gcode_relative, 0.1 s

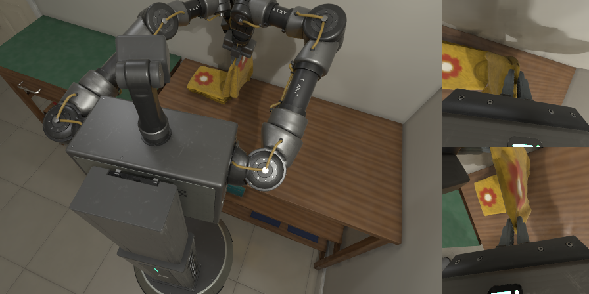R 577 -97 263, 24 11 -97, -12 -98 -14, 8. L 712 -109 263, 24 -40 -89, -12 -92 38, 8. Base. Camera -260 -200 942, 53 8 -84, 22 -97 4

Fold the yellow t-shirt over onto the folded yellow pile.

T1 G91 G1 X-0.6 Y-4.7 Z-1.1 A-0.7 B0.1 C-0.3 S7.7
T2 G91 G1 X-0.8 Y-4.9 Z-1.2 A-0.7 B0.0 C0.0 S7.6
